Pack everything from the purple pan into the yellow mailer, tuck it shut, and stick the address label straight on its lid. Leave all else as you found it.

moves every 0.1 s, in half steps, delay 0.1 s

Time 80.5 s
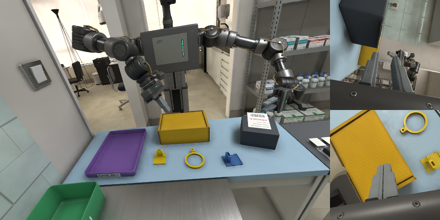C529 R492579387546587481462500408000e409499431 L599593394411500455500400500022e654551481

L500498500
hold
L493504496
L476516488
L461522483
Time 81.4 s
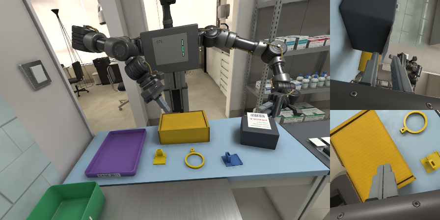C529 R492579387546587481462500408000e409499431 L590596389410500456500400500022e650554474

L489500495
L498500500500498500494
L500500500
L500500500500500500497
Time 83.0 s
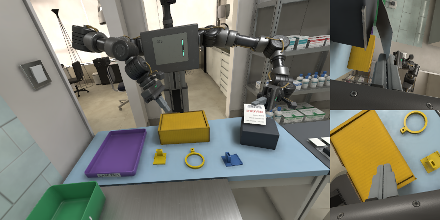C529 R492579387546587481462500408000e409499431 L580585393411500454500400500000e655545479

L393494516502488500500e490510481
L393502516502488500500e482518471
L393500516502486499500
L392502515502486499500
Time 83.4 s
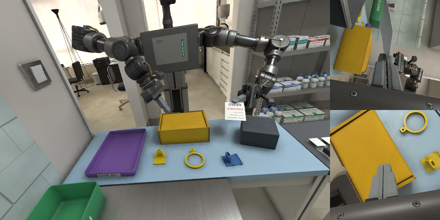C529 R492579387546587481462500408000e409499431 L559583396416501446500400498000e652548474

L393504516502486499500
L392504515502488500500
L394502514502488500500e446554450
L394502514502486500500e435558445
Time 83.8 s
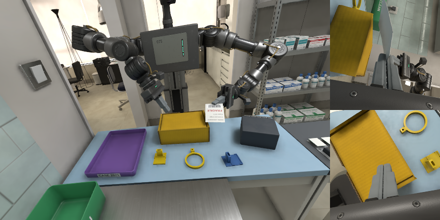C529 R492579387546587481462500408000e409499431 L538584399421502439499400497000e643558465

L393502516502486499500e424566449
L395502516502486499500e416574457
L400502513500486498500e410574464
L415502513502488500500
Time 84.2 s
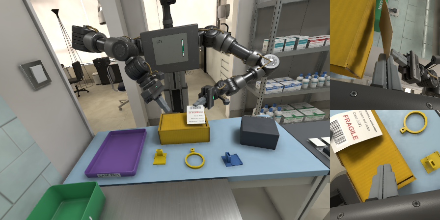C529 R492579387546587481462500408000e409499432 L517585402427504432499400495000e627572456

L434500509502492500500
L464500506
L487500503500498500500
hold
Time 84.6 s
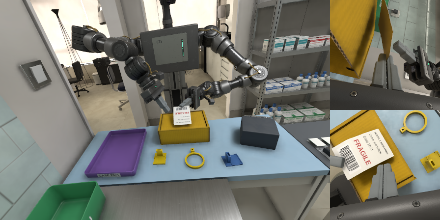C529 R492579387546587481462500408000e409499431 L506585403430504428499400494000e618579454

hold
hold
R519508498 L500506500
R542518496 L500512500502500500500
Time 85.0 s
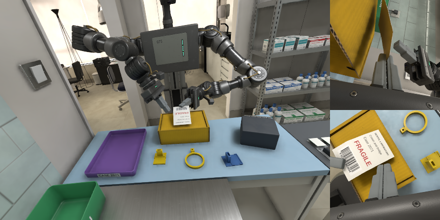C529 R492579387546587481462500408000e410499431 L506585404431504428499400495000e617579454

R568530491 L502520500504500499500
R575536489 L502522499506502499500
R560546492500498500500 L502522500506502499500
R534550496 L500518500
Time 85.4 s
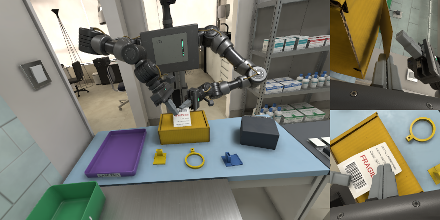C529 R505585385546587481462500407000e422505427 L506589403430507429499400492000e618579455

R513546499
R502536499 L498504501502500500500
R500526498
R500518500
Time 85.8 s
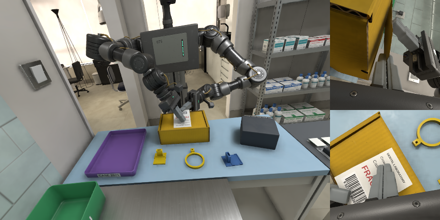C529 R507593385546587481463500407000e424510425 L506591404430508429499401490000e618580455

R500510500
R500510502 L500500500500500500512
hold
hold
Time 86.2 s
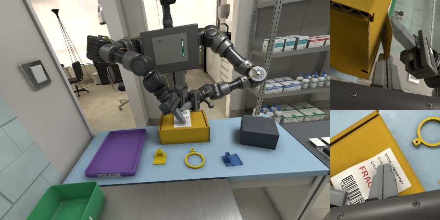C529 R507594385547586481463499407000e424511425 L506591403430508429499401490001e618580455

hold
hold
hold
R499496504
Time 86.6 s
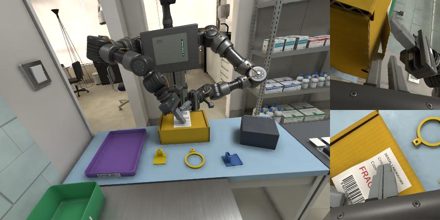C529 R507594385547586481463499407000e424511425 L506591404430508429499401490012e618580455

R499486512
R502482533e488478505
R504488552e488478505
R504502550e487496503
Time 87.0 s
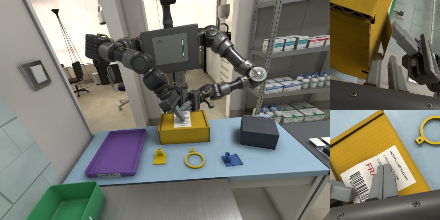C529 R508592390546587481463500407000e422507426 L506591403430508429499401490012e618580455

R501514529e492508500
R500522510e500512498
R500520500 L500500500
R500514500 L508498508
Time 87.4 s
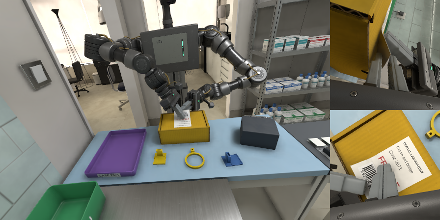C529 R508594394546587481463500407000e422509426 L506591403430508429499401490012e618580455

L516496518
L527498525
R500510500502500500500 L534496531500500500540
L551486537500500500540e548484530
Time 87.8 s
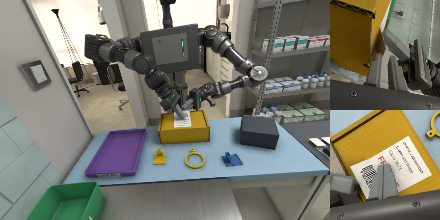C529 R508594394547586481463500407000e422509426 L511590408430508429499401490012e622580459

R500508502 L567476539500500500540e563468536
R499498504 L581462532500500500540e577450539
R499486512 L585454524e581436542
R502482535 L574454518
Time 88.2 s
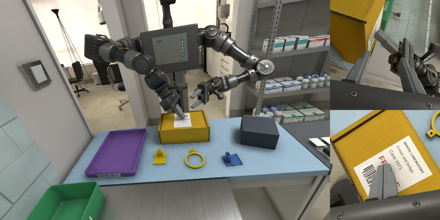C529 R508594395547587481463500407000e421508426 L525583415430508429499401489057e636571466

R503486556 L556462513
R502504552 L531480509
R503514531 L512492503
R502522509
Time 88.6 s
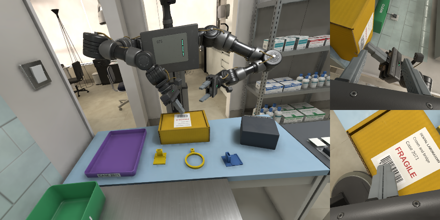C529 R509593404546587481462500407000e420508426 L533578417430508429499401490060e644564471

R501522502
hold
hold
hold
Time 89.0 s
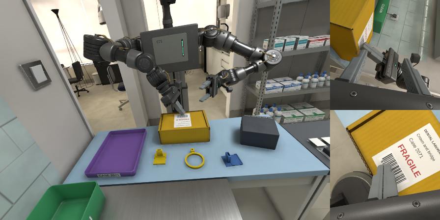C529 R509595404547586481462500407000e420509426 L533578417430508429499401490060e644564471

hold
hold
R498488500
R492464500502500500540
R474434496500500500540
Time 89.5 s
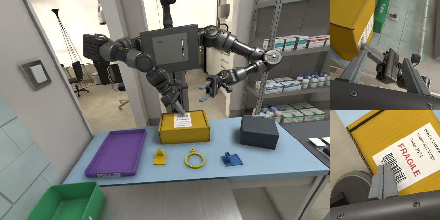C529 R508592404547586481463500407000e420507427 L533579416430508429499401490060e644564471

R451420499500500500540
R433420496500500500540
R425428496500500500540e433448538
R431442496500500500529e440456537
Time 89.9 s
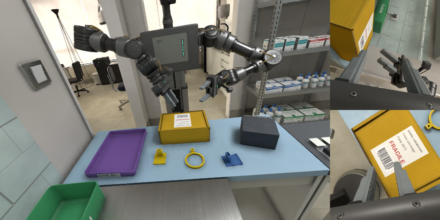C529 R497577403547586481462500407046e408496433 L533578417430508429499401490060e644564471

R450458496
R474476498
hold
hold
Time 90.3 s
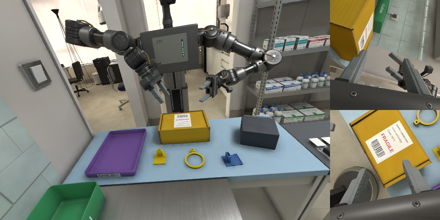C529 R490571403547586481462500407060e401492437 L533578417430508429499401490060e644564471

R500502500
hold
hold
hold
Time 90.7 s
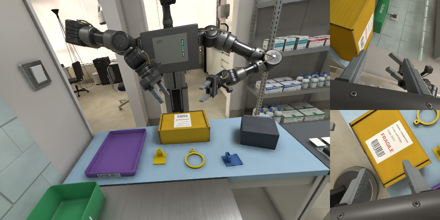C529 R490571403547586481462500407060e402492437 L533578416430508429499401490060e644564471

hold
hold
hold
hold
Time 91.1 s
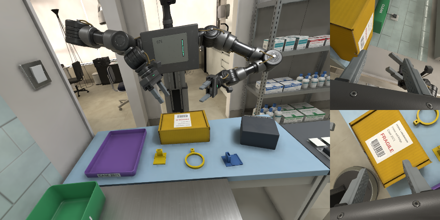C529 R490571403547586481462500407060e402492437 L533578416430508429499401490060e644564471

hold
hold
hold
hold
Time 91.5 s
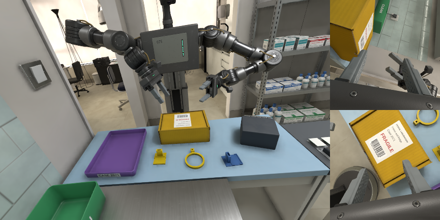C529 R490571403547586481462500407060e402492437 L533578416430508429499401490060e644564471

done
